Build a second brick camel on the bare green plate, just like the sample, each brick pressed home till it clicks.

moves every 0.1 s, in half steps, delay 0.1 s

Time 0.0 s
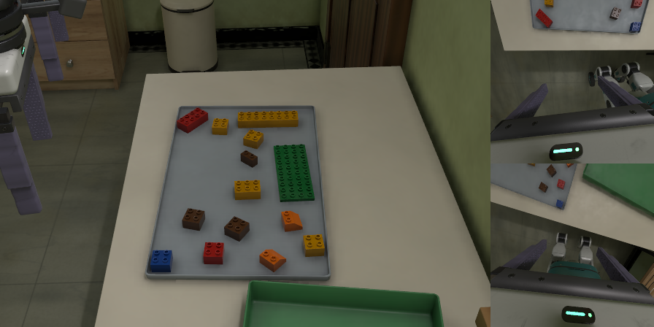C540 R435619391500600500515500401128e445562317 L417634485500600500515500401128e344578498

hold
B502500495
B507500481
B514500463
L506500498 B519499448
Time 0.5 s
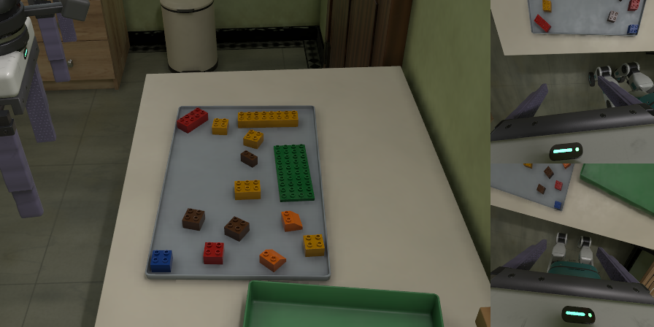C540 R438619388500600500511500401128e445562315 L423633483500600500511500401128e349578499

B522499441
R501500498 L501500498 B522499440
B520499446
B515499458
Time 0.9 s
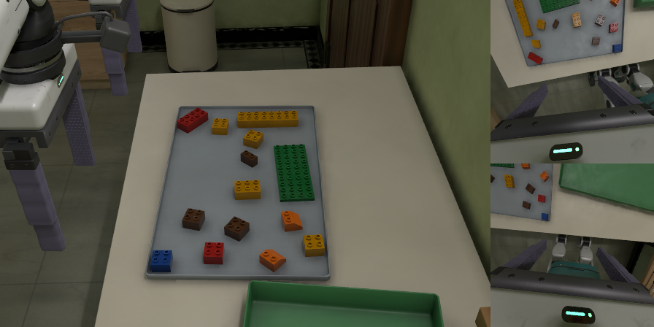C540 R450619375500600500493500400128e444562302 L453634471500600500493500400128e380578500

B509499475
L497500503
R497500503
hold
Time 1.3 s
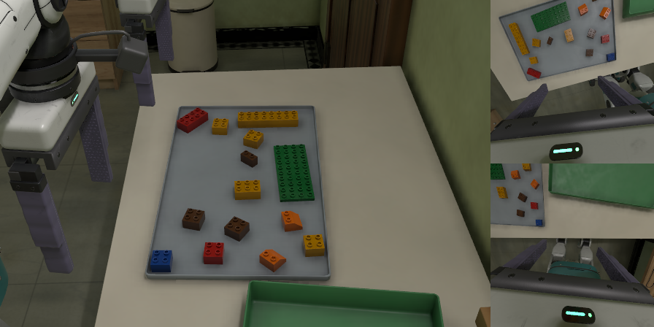C540 R453619369500600500487500401128e443562296 L462634465500600500487500401128e396578498

L500500500
hold
hold
R507494494498500494500
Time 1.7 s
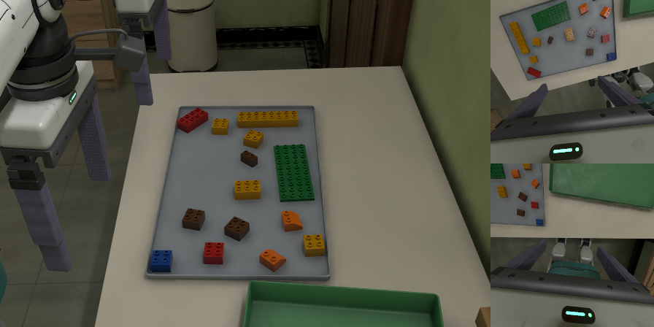C540 R453619370500600500487500401128e443562296 L462634465500600500487500401128e395578498

R517486485499498488500
R531474471499496480500
R545466459498494471500
R550460455497494466500
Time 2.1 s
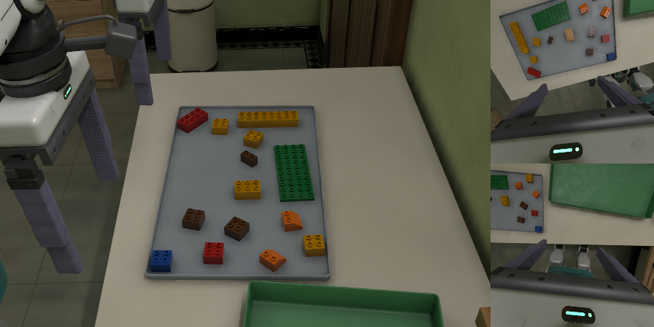C540 R458615365512599499489500401128e441561293 L462634465500600500487500401128e395578498

R553456452496492464500
R553454452496492464500
R553454452498494463500e467486455
R554454454498494463500
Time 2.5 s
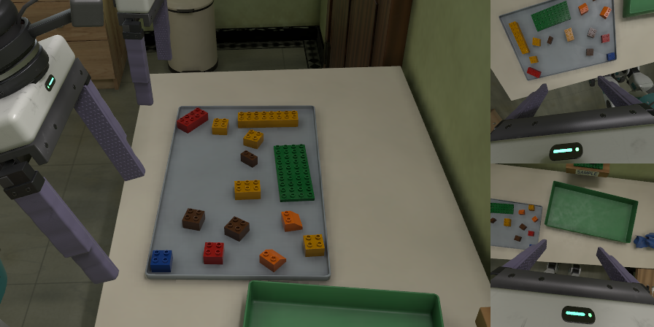C540 R470605355538592498495500400128e435557284 L462634465500600500487500401128e395578498

R552452455498494463500
R552452455498494463500
R552452455501492465500
R550454455501492465500
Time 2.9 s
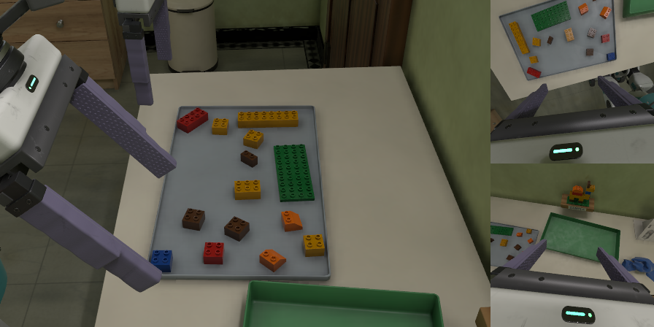C540 R481595344563578500500500400128e428557273 L462634465500600500487500401128e395578498

R545458459501494466500
R533468470500496477500
R522480482500498485500
R511490493
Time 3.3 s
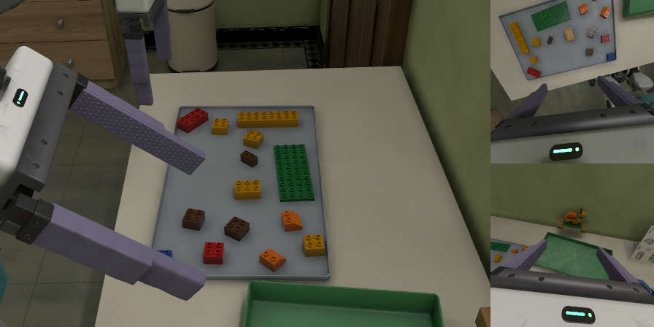C540 R490586336577564504505500400128e423561263 L462634465500600500487500401128e395578498

hold
hold
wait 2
L499504502
L497510505500498500500
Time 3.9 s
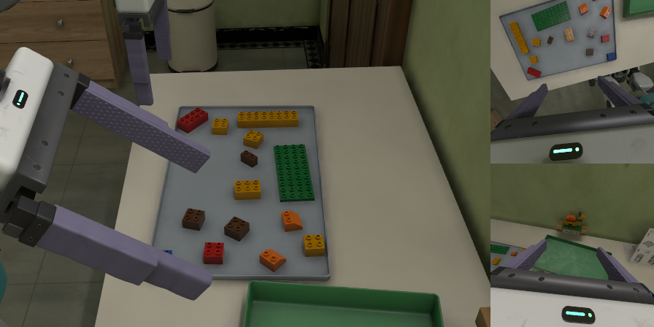C540 R490586336578562504505500400128e423562262 L462634465500600500487500401128e395578498

L495518505498496501500e496518507
L493524506498496501500e494526510
R500500500 L491530506498496501500e492530510
L493536504496496501500e493536512
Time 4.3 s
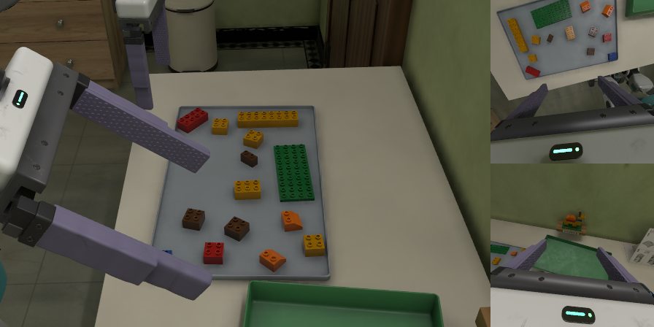C540 R490586336578562504505500400128e423561262 L461637466500600499489499401128e394582500

L492542502496498501500e497540511
L493546498496500501500e501542510
L495548491e505546511
L496548485499502502500e511548511
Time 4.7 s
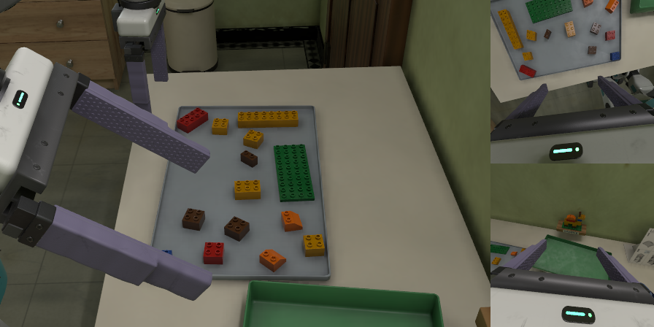C540 R490586336578562504505500400128e423562262 L459646467499600496491496400128e393590502

L499548480499506502500e519542507
L501546475498508501500e518538505
L503542472500508500500e522540506
L503536472502510499500e528532503
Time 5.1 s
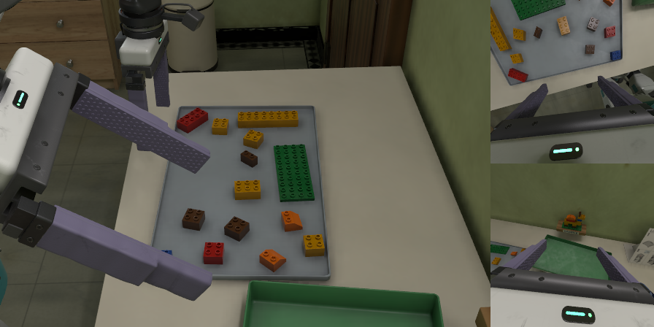C540 R490586336578562504505500400128e423562262 L459657462498600495488494401128e396600504

L505532472502510499500e528526503
L503528474502510499500e525522501
L504522476503510497500e523516502
L505518480503510497500e522510498
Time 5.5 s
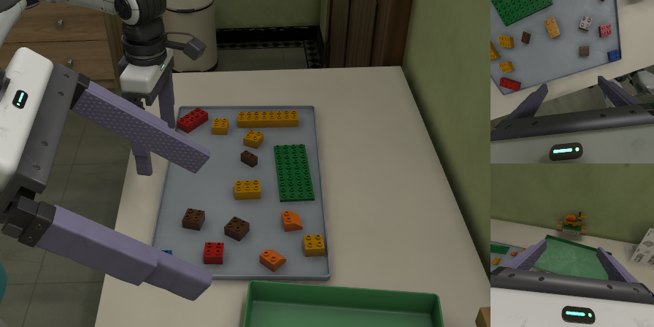C540 R490586336578562504505500400128e423562262 L460664456498600496480496402128e402606504

L504514484504508499500e521508501
L503510489504506499500e516506500
L502506491501504498500e511502501
Le504502499
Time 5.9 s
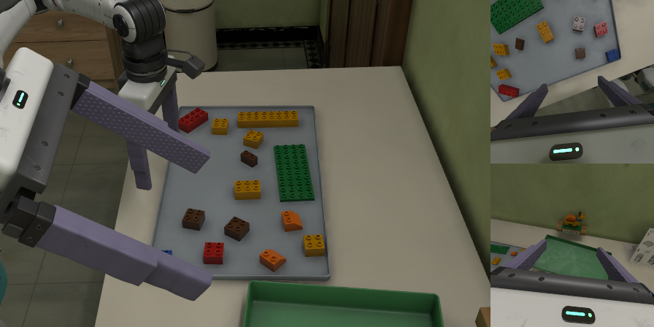C540 R490586336578562504504500400128e423562262 L461668453499600500474499403128e406608504

L499500498500502500500
hold
hold
L510510491500500500485
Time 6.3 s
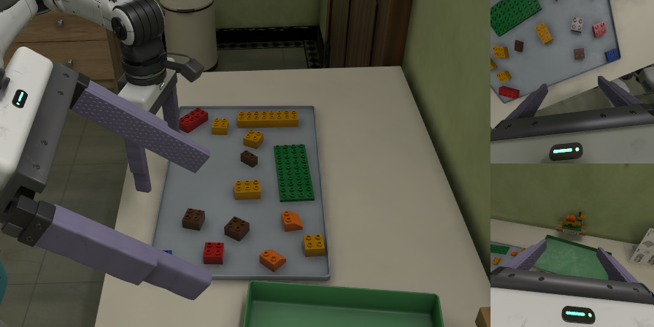C540 R490586336578562504505500400128e423562262 L461668452500600500473500404128e407608504

L523520479500500500460
L544536463500500500460
L558548453500500500460e582510482
L551552457500500500460e573508480
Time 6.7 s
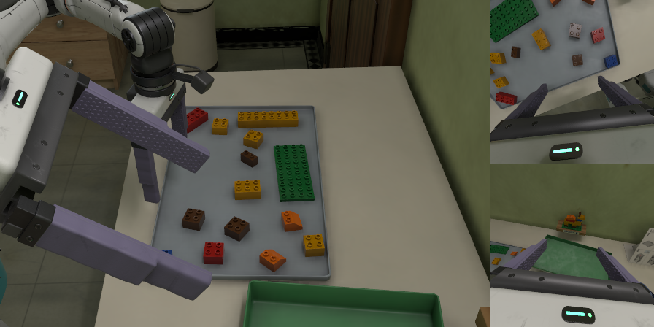C540 R490585336578562504504500400128e423562262 L466672448500600500473500404120e415609503

L537548467499500498460e553508481
L520534482499500498471
L509520494499500498500
L502510499
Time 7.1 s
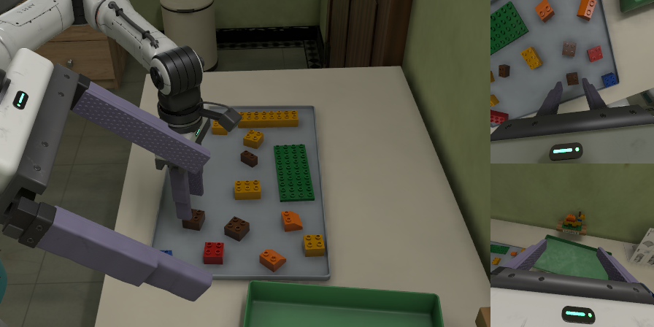C540 R490586336578562504504500400128e423562262 L474682440499600500472500404051e427611498

hold
hold
hold
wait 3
L502512499
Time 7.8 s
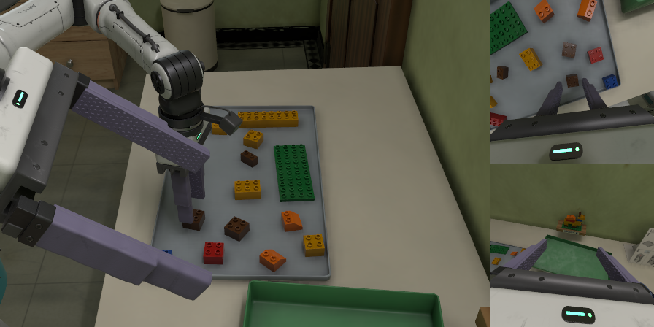C540 R490586336578562504505500400128e423562262 L474684440500600500473500404051e427611499

L503524497
L503528497
L502526499500498500470
L500518500
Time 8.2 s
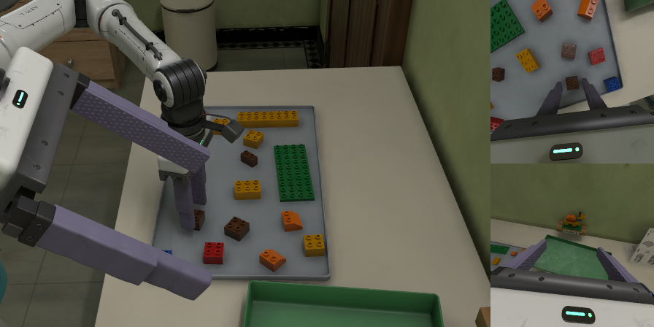C540 R490586336578562504505500400128e423562262 L475688440500600500473500404051e428612498

L498508501
L500502500
hold
hold
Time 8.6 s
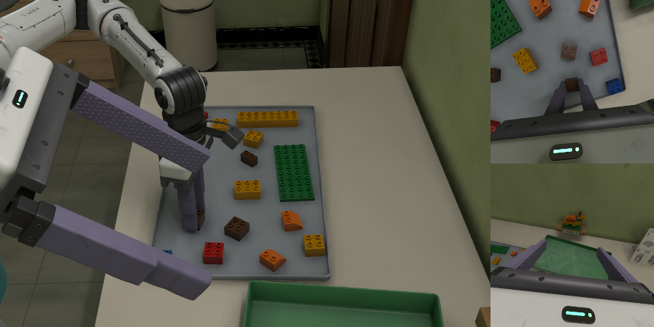C540 R490586336578562504505500400128e423562262 L475690440500600500474500404031e428613498

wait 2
L501486502500502500500
L506470507500506500500
L526458526500522500500
L550456546500538500500
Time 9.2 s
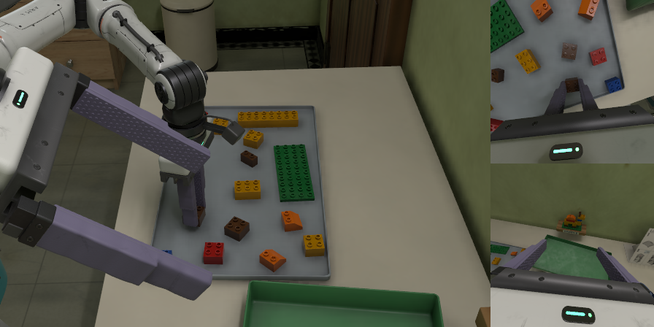C540 R490586336578562504505500400128e423562262 L475687440500600500472500404031e428612498

L565468563500552500500
L572484574502560499500
L574496575502562499500
L577498576501562498500
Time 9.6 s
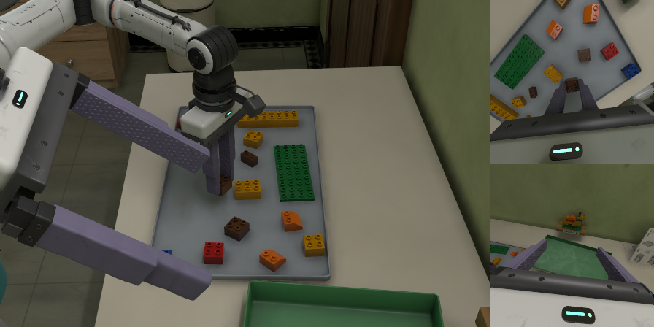C540 R490585336578562504505500400128e423562262 L489680453499600499439499421031e429611498

L577500576501562498500e526496489
L577502576501562498500e536494482
L579502576501562498500
L576504575501562498500
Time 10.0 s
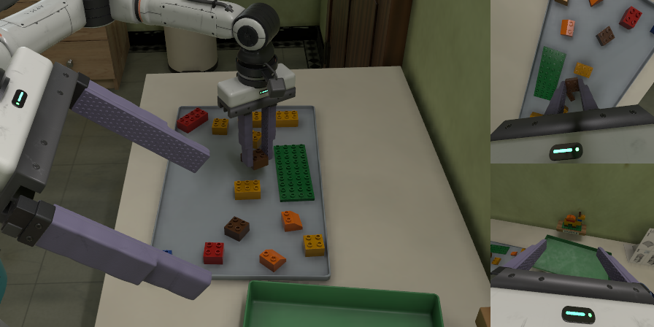C540 R490585336578562504505500400128e423561262 L505680470499600499410499457031e435611495

L563516564503552497500
L546528548503538497500
L526530526504520499500
L508524508502506499500
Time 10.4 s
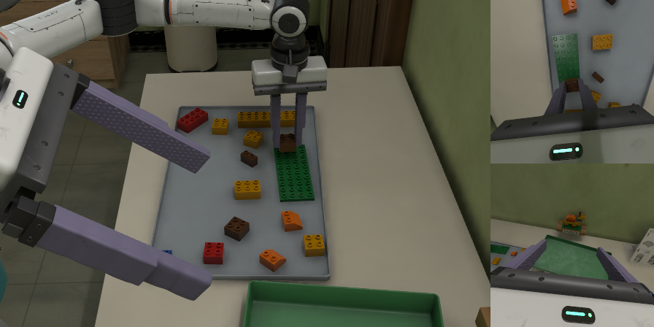C540 R490586336578562504505500400128e423561262 L519683483500600499400500494031e444612489

L502514499
L500506500
hold
hold
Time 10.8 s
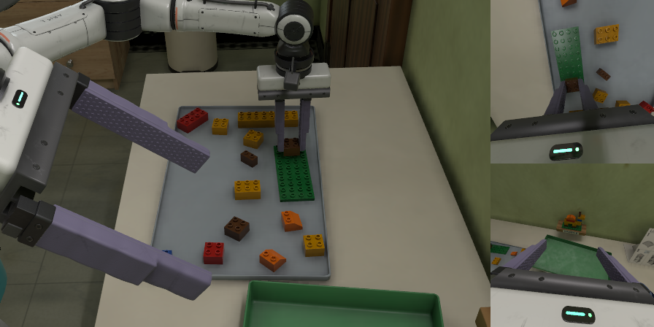C540 R490585336578562504505500400128e423561262 L520686484500600500400500496031e446613488

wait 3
L499502498
L499504498
L499504498
L500504500
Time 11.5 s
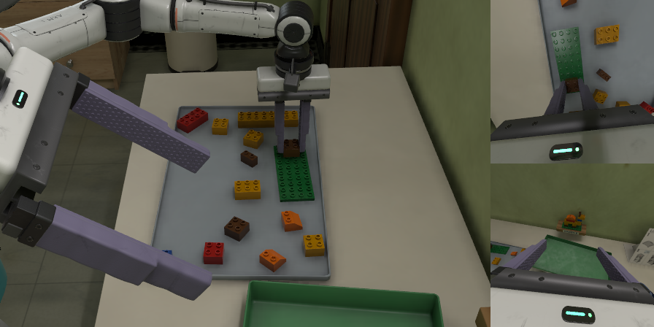C540 R490586336578562504505500400128e423561262 L520687484500600500400500496031e445613488

L500506500
L500506500
L500510500
L500516500
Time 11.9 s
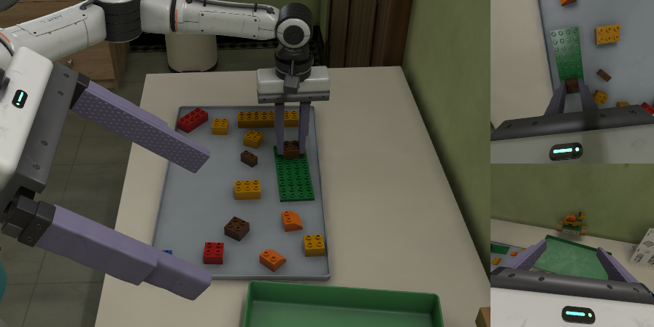C540 R490585336578562504505500400128e423561262 L520688484500600500400500496031e446614488

L500522500
L500526500
L500526500
hold
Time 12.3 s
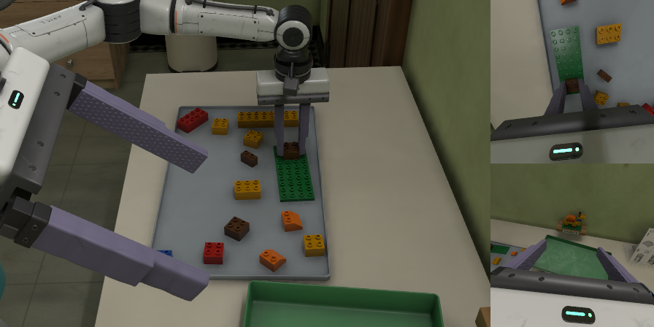C540 R490585335579562504505500400128e423561262 L520689484500600500400500496031e446614487

hold
L500516500
L500506500500502500520
L500502500
hold
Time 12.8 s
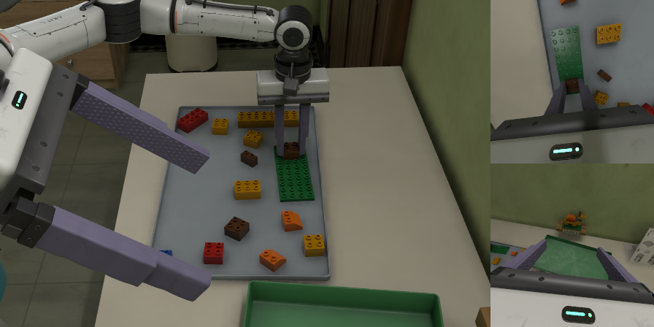C540 R490586336578562504504500400128e423562262 L520689484500600500400500497031e445614488

hold
hold
hold
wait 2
L500486500
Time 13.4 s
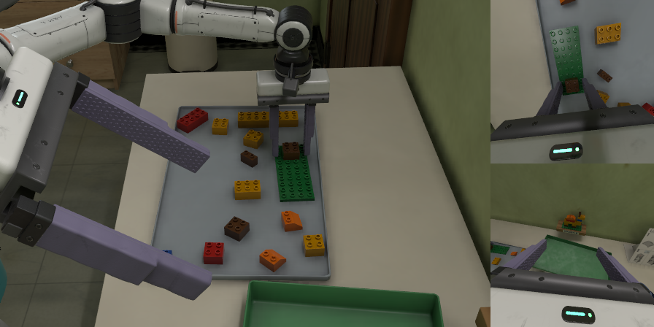C540 R490585336578562504505500400128e423561262 L520689484500600500400500497051e445614488

L499470496
L487458475500508500500
L474456451500518500500
L464468429500526500500e481486515
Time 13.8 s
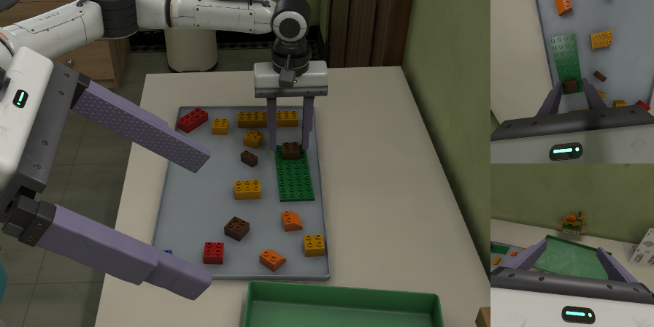C540 R490586336578562504505500400128e423561262 L518682480500600500400500502051e444613489

L456486415501530502500e483486513
L452498409499532502500
L452500409499532502500
L452502409498532501500
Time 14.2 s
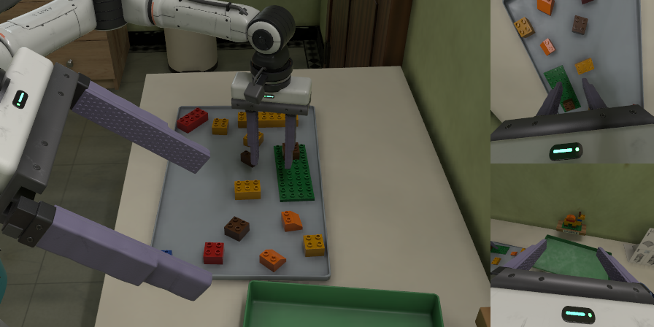C540 R490586336578562504504500400128e423562262 L509679461501600501403500524051e440610492

L452502407498532501500
L454504409499532502500
L458508414499530502500
L468514434498524501500
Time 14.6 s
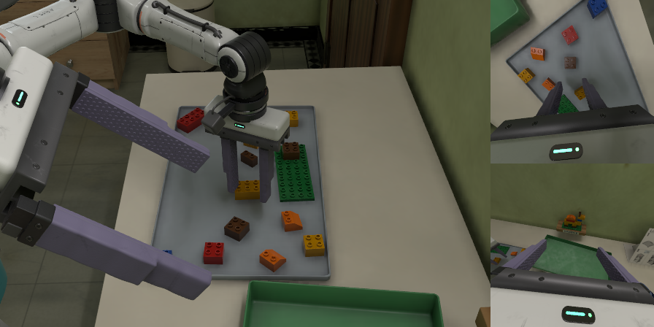C540 R490585336578562504504500400128e423562262 L498679442500600501412500547051e441611491

L478516456498516501500
R500500500 L487516476499508502500
L495512491
L500508500500500500500
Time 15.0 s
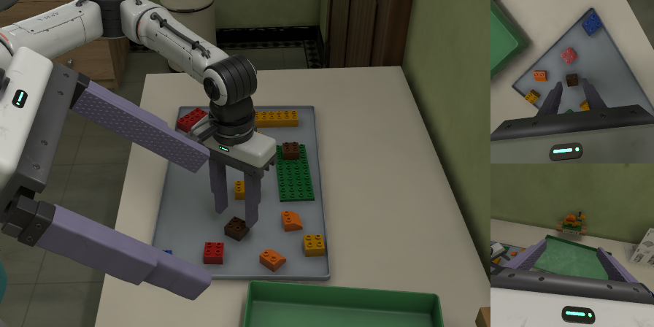C540 R490585336578562504505500400128e423562262 L494683433500600500417500556051e444613489

L501504502
hold
hold
L500512500
L498524501
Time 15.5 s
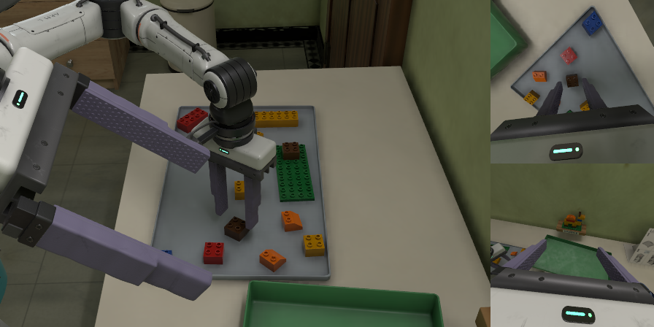C540 R490586336578562504505500400128e423562262 L494683433500600500417500556051e444613489

L498530501
L500528500500500500471
L500518500e500500500
L500508500e502492499
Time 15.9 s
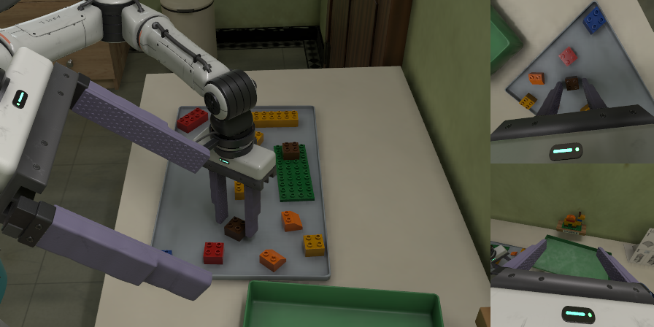C540 R490586336578562504505500400128e423562262 L494689433500600500417500556051e444615489

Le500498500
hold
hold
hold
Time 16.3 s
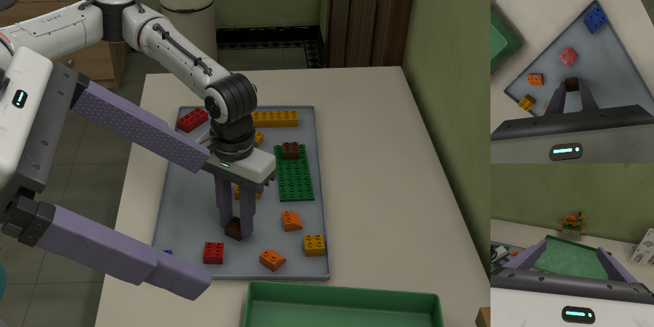C540 R490585336578562504505500400128e423561262 L494690433500600500417500556031e444614489

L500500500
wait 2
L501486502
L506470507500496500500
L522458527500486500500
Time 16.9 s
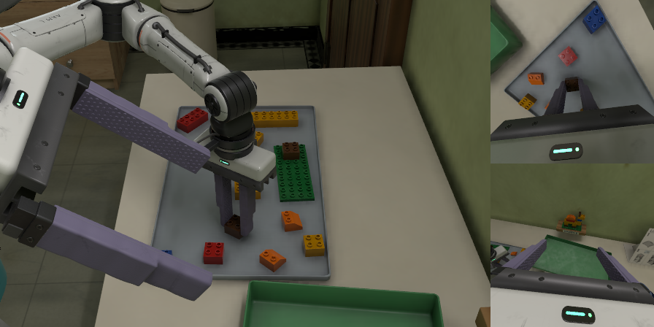C540 R490586336578562504505500400128e423561262 L494688434500600500417500556031e444614489

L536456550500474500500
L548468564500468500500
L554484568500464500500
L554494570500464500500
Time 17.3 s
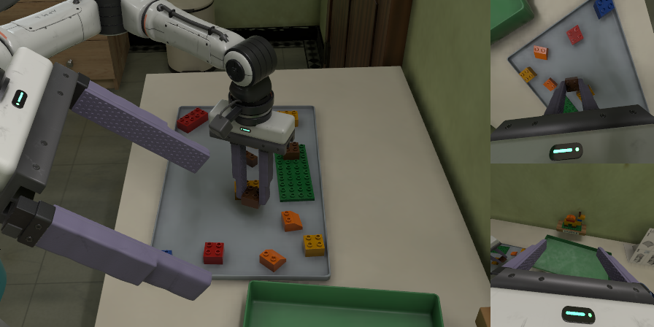C540 R490585336578562504505500400128e423561262 L502680445499600500407500538031e442612490

L554500570502464499500
L555502572501464498500e512494492
L554506570501464498500
L545516558502470499500
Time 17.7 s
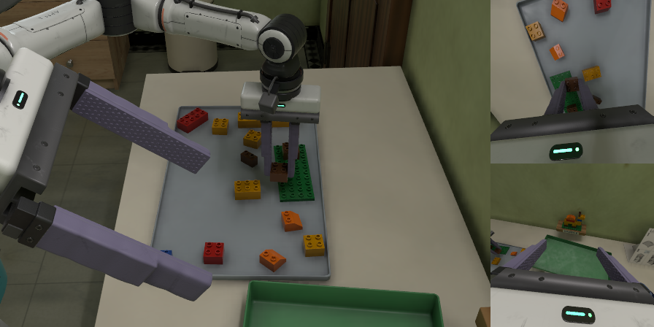C540 R490586336578562504504500400128e423562262 L515680461500600499401500510031e445611489

L532528541502478499500
L518528522501488498500
L506520509
L500512500
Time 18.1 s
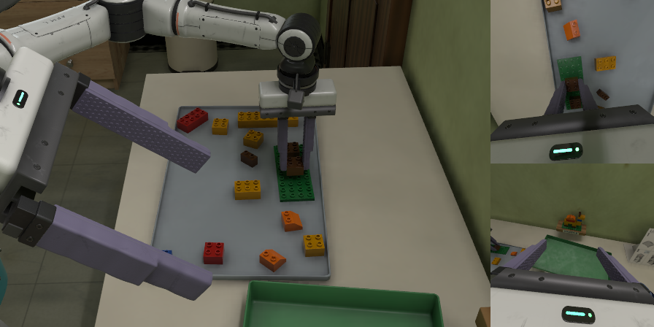C540 R490585336578562504505500400128e423562262 L521685468500600500400500496031e448613486

L499506498
L500502500
hold
hold
hold
